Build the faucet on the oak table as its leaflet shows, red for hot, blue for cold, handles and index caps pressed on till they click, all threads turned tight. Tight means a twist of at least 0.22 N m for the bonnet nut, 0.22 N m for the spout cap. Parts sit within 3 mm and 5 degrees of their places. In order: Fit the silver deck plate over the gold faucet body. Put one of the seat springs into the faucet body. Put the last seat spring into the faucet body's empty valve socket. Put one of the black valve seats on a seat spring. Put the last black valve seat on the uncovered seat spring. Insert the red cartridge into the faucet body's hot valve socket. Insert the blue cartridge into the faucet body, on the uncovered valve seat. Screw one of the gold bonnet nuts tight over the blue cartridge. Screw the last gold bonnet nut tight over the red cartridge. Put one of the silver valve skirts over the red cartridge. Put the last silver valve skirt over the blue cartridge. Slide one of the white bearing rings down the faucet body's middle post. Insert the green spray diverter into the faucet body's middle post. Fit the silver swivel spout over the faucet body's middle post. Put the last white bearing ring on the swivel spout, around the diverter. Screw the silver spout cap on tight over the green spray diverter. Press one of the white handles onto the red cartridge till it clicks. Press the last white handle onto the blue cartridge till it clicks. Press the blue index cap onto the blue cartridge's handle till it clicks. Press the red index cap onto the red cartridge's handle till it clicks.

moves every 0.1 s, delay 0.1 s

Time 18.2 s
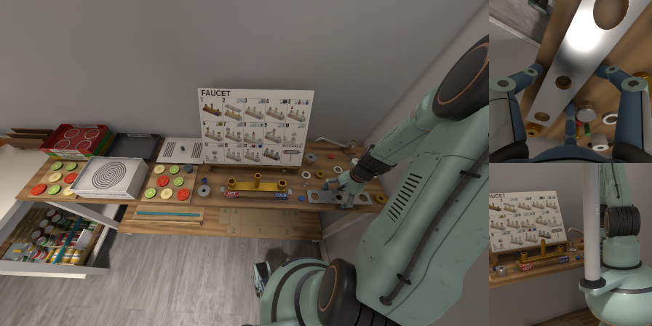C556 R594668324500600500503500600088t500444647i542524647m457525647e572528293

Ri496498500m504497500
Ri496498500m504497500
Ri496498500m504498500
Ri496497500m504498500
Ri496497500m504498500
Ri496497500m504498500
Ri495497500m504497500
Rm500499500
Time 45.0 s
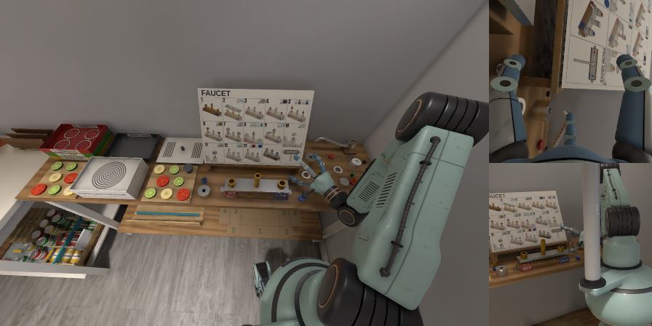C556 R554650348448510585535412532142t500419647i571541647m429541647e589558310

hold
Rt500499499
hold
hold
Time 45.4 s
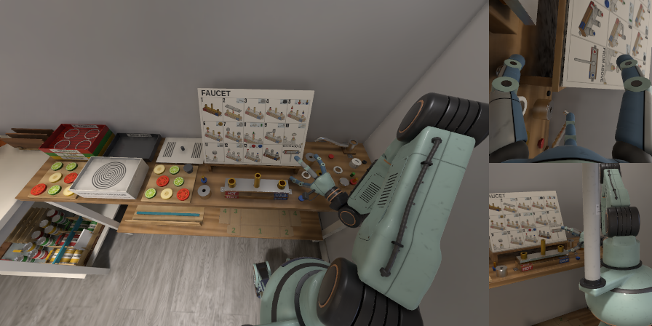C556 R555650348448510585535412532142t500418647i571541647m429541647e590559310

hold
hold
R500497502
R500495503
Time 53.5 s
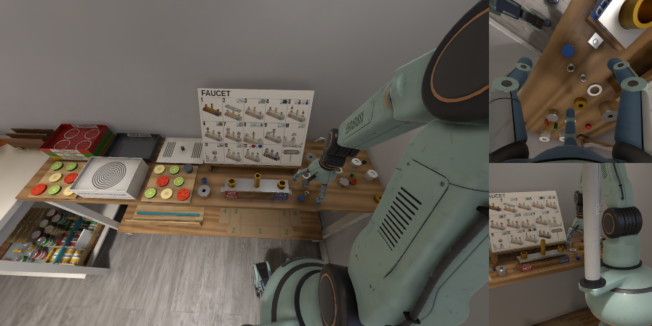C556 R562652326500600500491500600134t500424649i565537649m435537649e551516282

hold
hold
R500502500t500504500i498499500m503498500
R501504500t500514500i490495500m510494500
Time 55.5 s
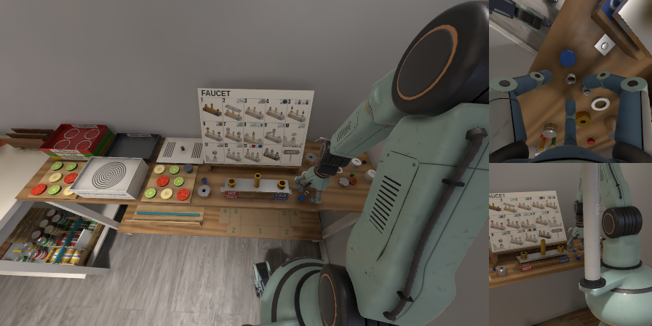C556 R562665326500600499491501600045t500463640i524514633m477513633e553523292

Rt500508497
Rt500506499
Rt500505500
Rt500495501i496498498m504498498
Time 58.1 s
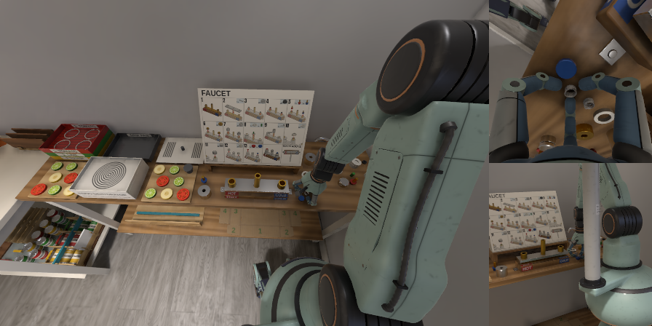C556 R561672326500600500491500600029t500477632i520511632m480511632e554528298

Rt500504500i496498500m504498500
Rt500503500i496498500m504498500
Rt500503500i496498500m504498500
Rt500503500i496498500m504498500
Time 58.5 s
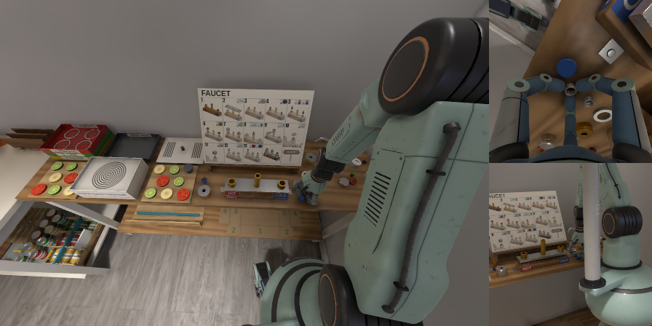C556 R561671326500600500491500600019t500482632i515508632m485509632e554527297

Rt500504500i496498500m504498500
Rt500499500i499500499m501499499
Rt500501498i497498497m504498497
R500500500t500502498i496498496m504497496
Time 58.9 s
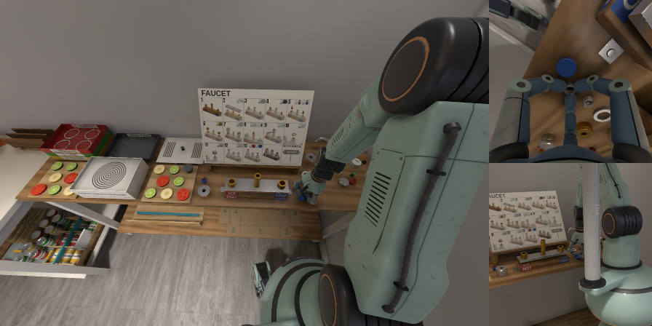C556 R561671326500600500491500600015t500483633i513508633m487508633e554527297

R500497500t500503498i495497497m505498497
R500494500t500503499i496498498m504498498
R500493500
R500494500
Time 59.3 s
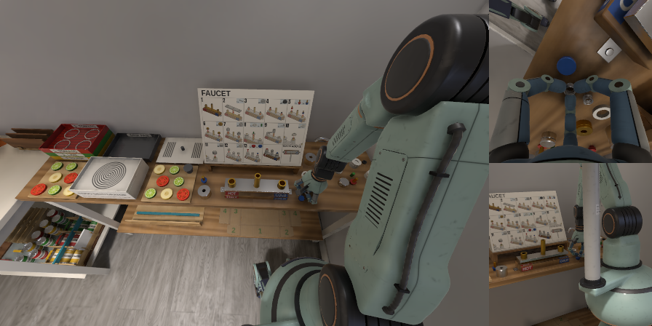C556 R561670326500600500491500600014t500484632i513507632m487507632e554526296

R500496500
hold
hold
hold
R498496500
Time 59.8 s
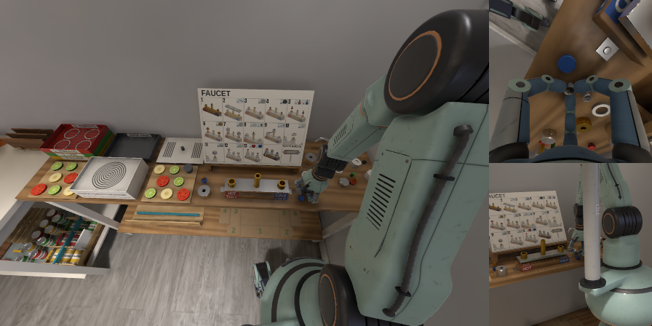C556 R561668326500600500491500600014t500484632i513507632m487507632e553525295

R495490500
R489481501
R482473502
R475467504
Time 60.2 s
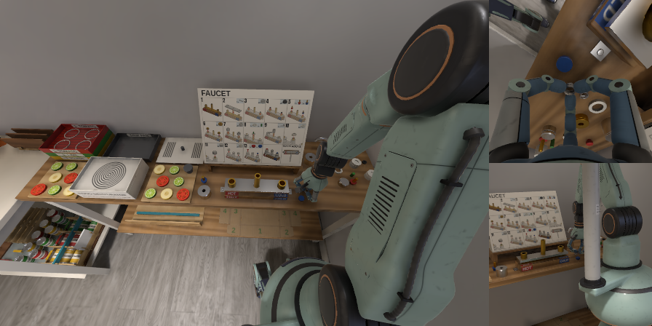C556 R558664326500600500491500600014t500484632i513507632m487507632e551522291

R470462504
R467461504
R466463505
R464468507
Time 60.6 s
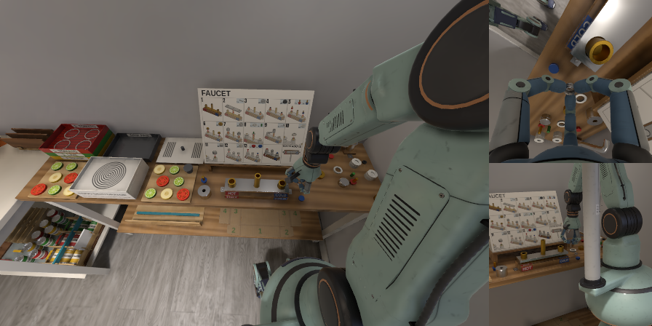C556 R546648327501600501491499600014t500484632i513507632m487507632e545514278

R461473507
R456480508499501501500
R454486509
R452490510
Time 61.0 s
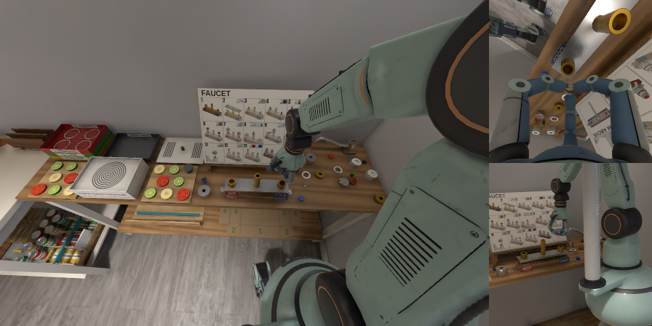C556 R528635330500600500492500600014t500484632i513507632m487507632e541511271

R452492510500501501500
R452497507
R454505504
R458517500
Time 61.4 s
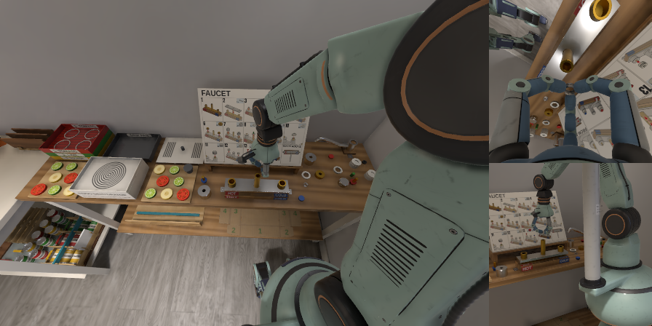C556 R507632333500600500493500600014t500484632i513507632m487507632e534513274

R461526497
R465529495500499501500
R469527495
R478521496
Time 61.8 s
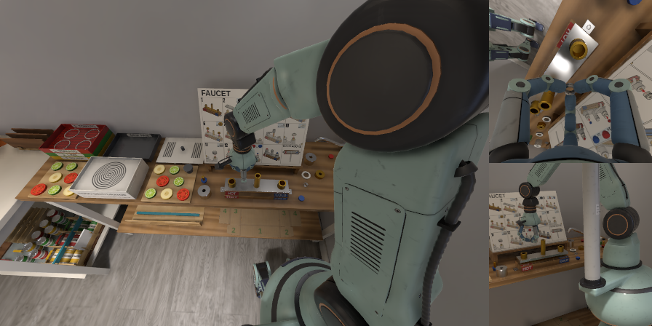C556 R490642332500600500492500600014t500484632i513507632m487507632e525518281

R487513497i497497499
R494506499
hold
hold
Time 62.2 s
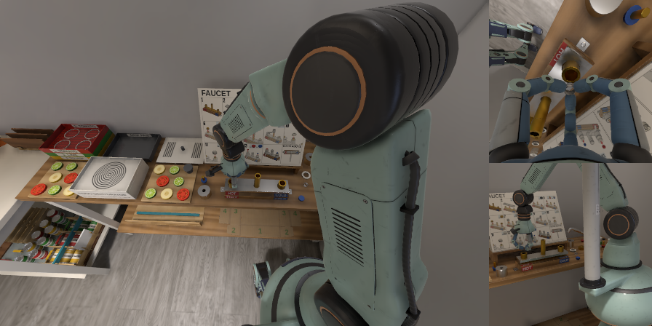C556 R483648331500600500492500600014t500484632i513507632m487507632e519522285

hold
R497500498501499500500
R494501497
R494502497
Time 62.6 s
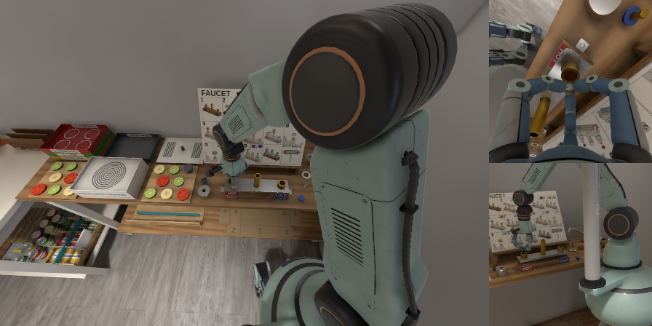C556 R482648331499600500492500600014t500484632i513506633m487507632e519522284

R495502497
R497504498
R499506499
R501506500
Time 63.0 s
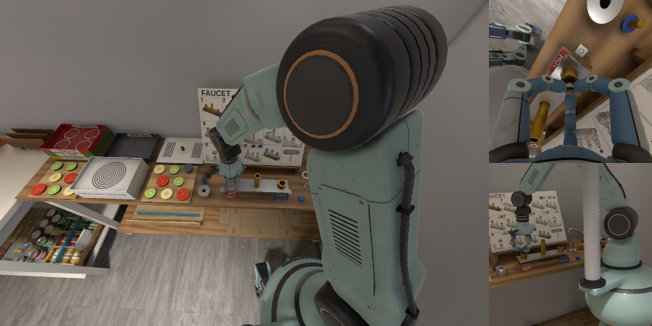C556 R480649330499600501491499600014t500484632i513506633m488507632e518522285

R502504500
R501502501i496498497
R500501501
R499501501
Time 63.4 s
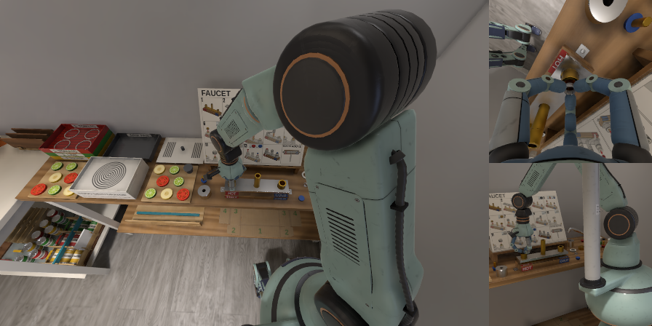C556 R481651330499600501491499600014t500484632i513506633m487507632e517523286

R498501501
R498501500
R498501498
R500501498
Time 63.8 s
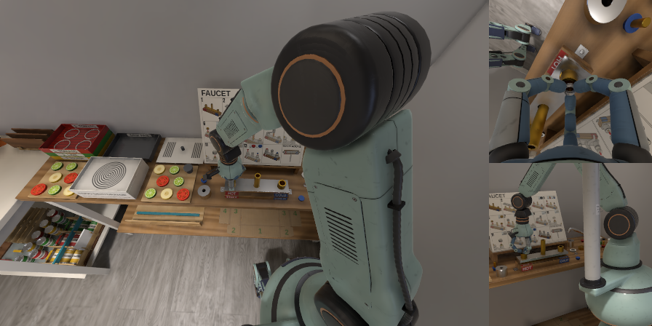C556 R480651330499600501491499600014t500484632i513506632m487507632e517524286

R501501499
R501501500
R501501501
hold
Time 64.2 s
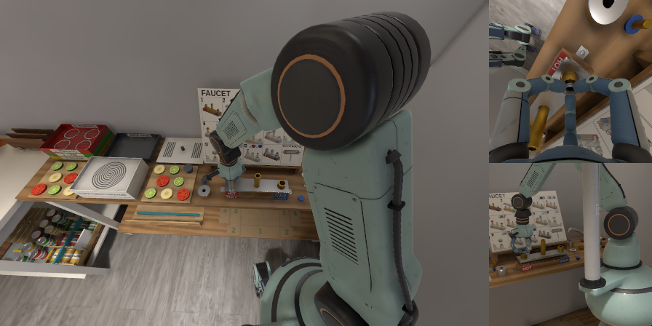C556 R480652329499600501491499600014t500484632i513507632m487507632e517524286

R500501500
R500501500
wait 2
Rt500502499i498499499m502499499
Rt500500501i499500500m501500500
Rt500498500i502501500m498501500
Rt500495500i504502500m496502500
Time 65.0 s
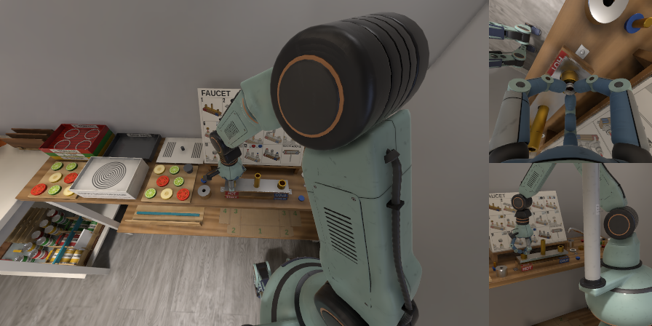C556 R480652330499600501491499600015t500484632i513507632m487507632e517524286

Rt500494500i506503500m494503500
Rt500494500i506504500m494504500
Rt500495501i505504501m494504501
Rt500496501i504503501m497502501
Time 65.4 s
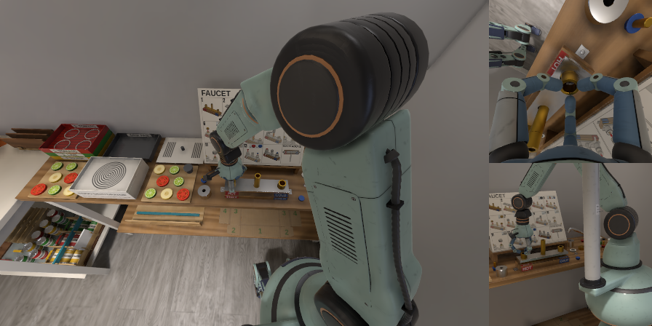C556 R480652330499600501491499600027t500478632i519510632m481511632e517524286

R500499500t500499501i501501501m500500501
R500495500t500502500i499500500m501499500
R500491500t500503500i498499500
R500488500
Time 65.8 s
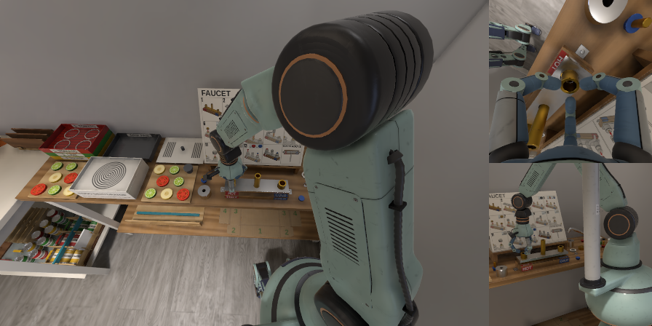C556 R480651330499600501491499600031t500476633i520512633m480511633e517523286

R500488500m501500500
R500490500
R499494500
hold
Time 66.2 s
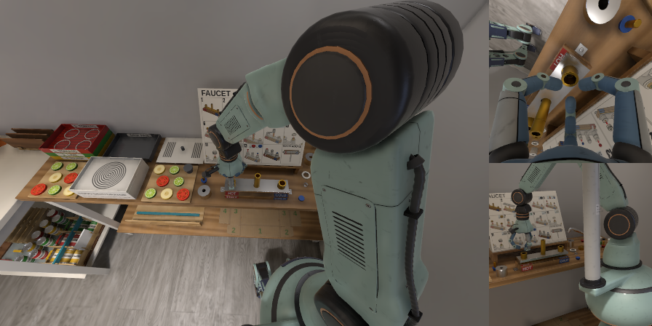C556 R480646330499600501491499600028t500478633i519511633m481511633e519521283

R500500500
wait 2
R506496501t500499500i501500500m499500500
R512491502
R523483503
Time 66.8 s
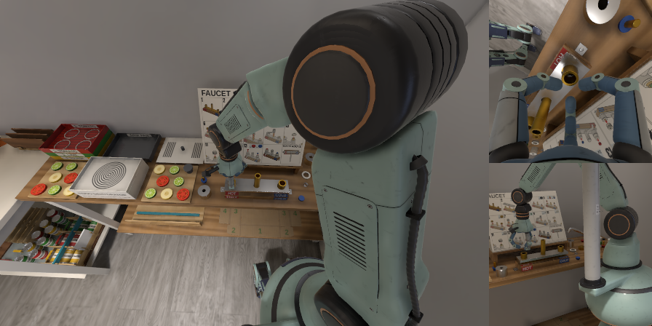C556 R481645330500600501491499600028t500478633i519511633m481511633e520521283

R532477504
R538475505
R542476506
R544486504
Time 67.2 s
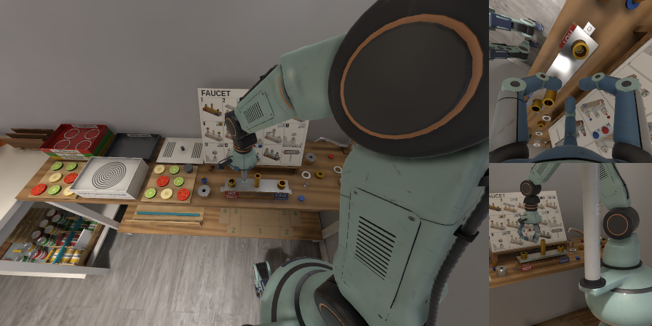C556 R494636332499600501491499600030t500477633i520511633m480511633e529515277

R546497503
R546510502500499499500
R548518501500498499500
R548522501500498499500
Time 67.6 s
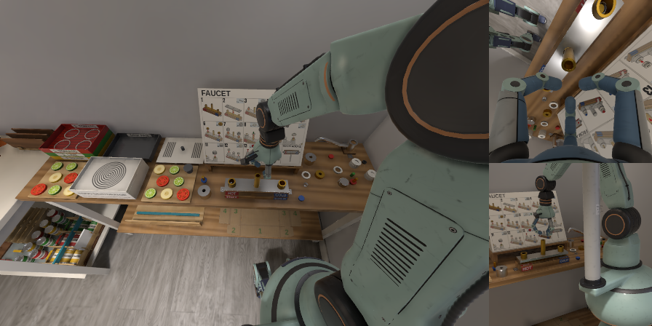C556 R514634333499600501491499600030t500477633i520511633m480511633e536512274

R548523501500498499500
R547524501
R545526502
R544529502
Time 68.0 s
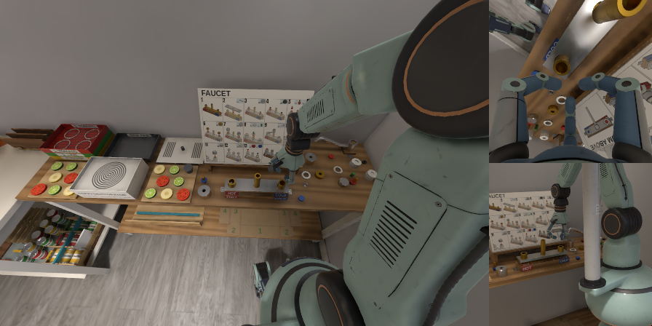C556 R535644334499600500488500599030t500477633i520511633m480511633e542515279

R542530503
R539529504
R535527504500501499500
R524520503
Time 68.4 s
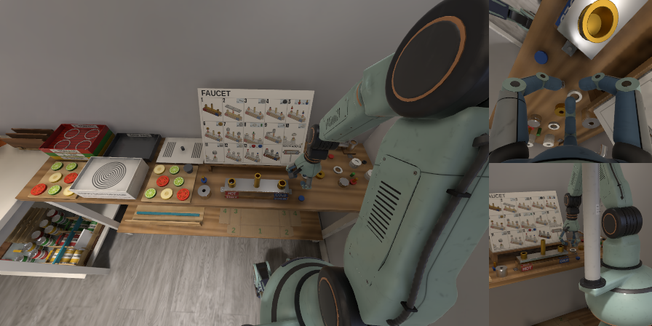C556 R554657335499600500488500599030t500477633i520511633m480511633e549521290

R515512501
R507505500
hold
hold
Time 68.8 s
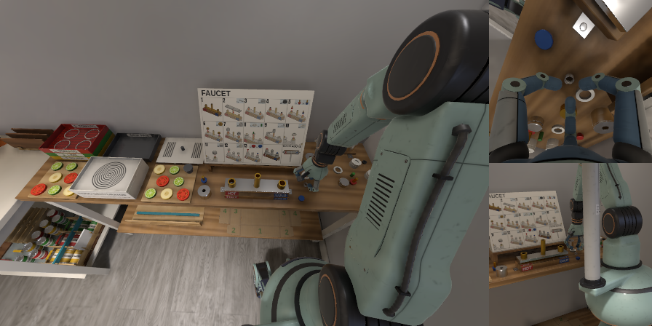C556 R562663336500600500489500599030t500477633i520511633m480511633e553525295

hold
R500505500
R500510500
R500515500
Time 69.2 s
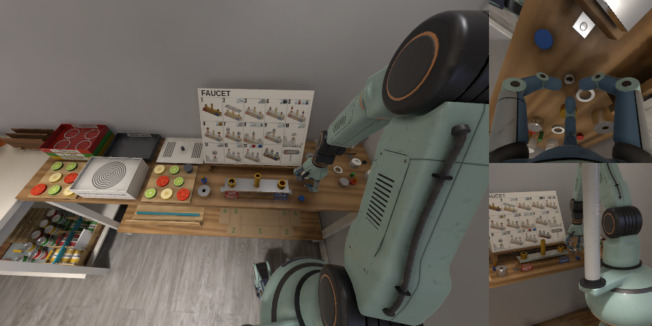C556 R562664336500600500489500599030t500477633i520511633m480511633e553525296

R500516499
R500513499500501500500
R500507500
R500503500
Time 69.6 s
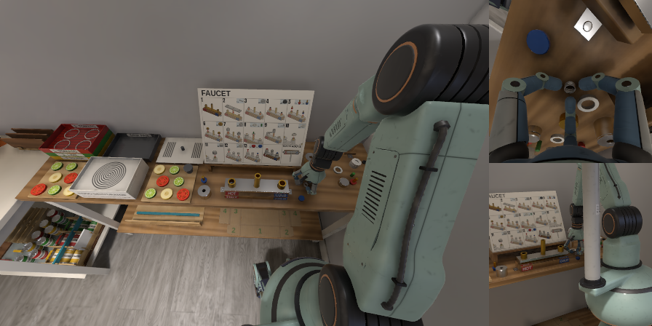C556 R562670336500600500489500599030t500477633i520511633m480511633e554529300

hold
hold
R500500500t500505500i496498500m505498500
hold
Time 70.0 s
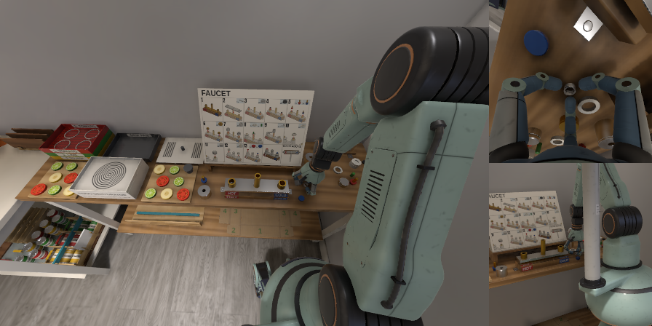C556 R562671336500600500490500599029t500477633i520511633m480511633e554530301

Rt500505500i496498500m505497500
Rt500504500i495498500m504497500
Rt500504500i496498500m504497500
Rt500504500i496497500m505497500
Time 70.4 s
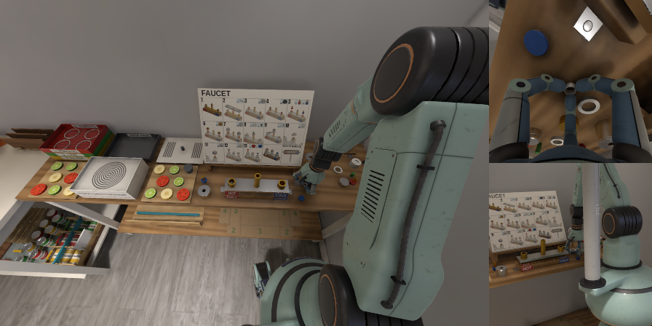C556 R562671336500600500490500599017t500483633i514509633m486508633e554530301

Rt500500499i499499499m501499499
Rt500501498i496498497m504498497
Rt500502497i495497496m505498496
hold
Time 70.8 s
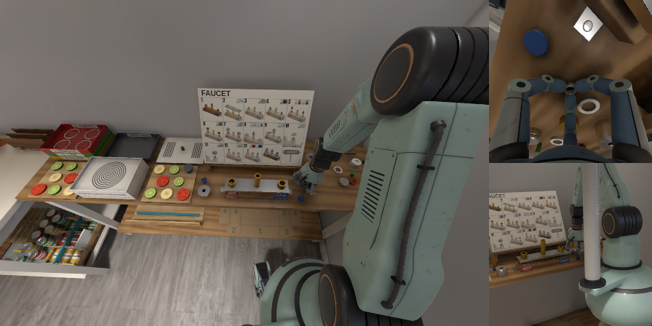C556 R562671336500600500490500599015t500484632i513508632m487507633e554530301

R500499500m504498497
R500496500t500502499i496498498
R500494500
R500493500
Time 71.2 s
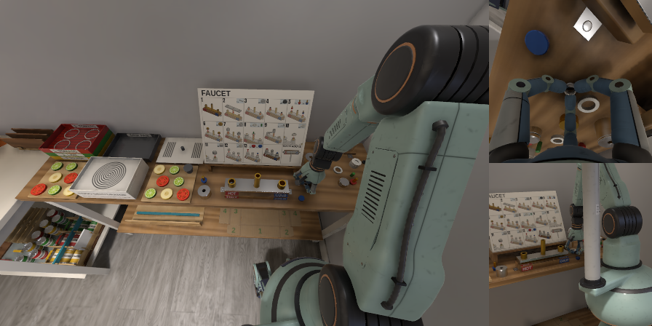C556 R562670336500600500490500599014t500484632i513507632m488507632e554529300

R500494500
hold
hold
hold
R499497500
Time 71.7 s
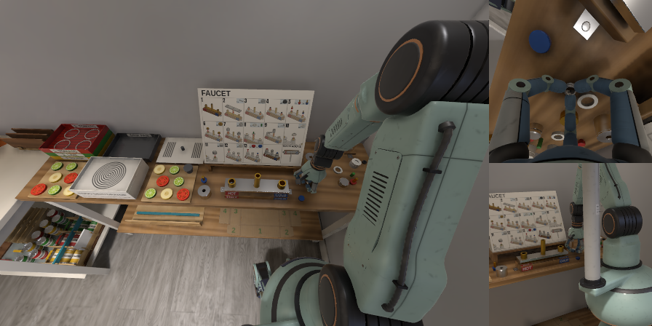C556 R562668336500600500490500599014t500484632i513507632m488507632e553528299

R497492499
R492485498
R485479497
R478475495
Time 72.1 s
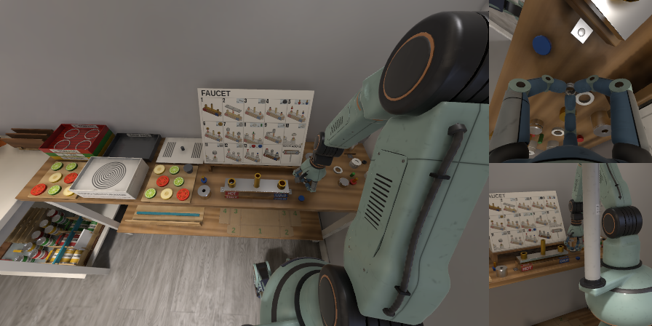C556 R559663335500600500490500599014t500484632i513507632m488507632e552525296

R472474494
R468475494
R467479494500499501500
R467484494
